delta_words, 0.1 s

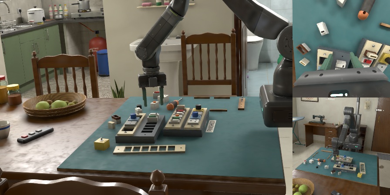R -2 483 1681, 0 100 0, 100 0 9, 56. Base. Camera 573, -2 26 96, 100 7 0

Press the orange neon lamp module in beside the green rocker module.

R right 2 away 65 ccw 19 B500500500
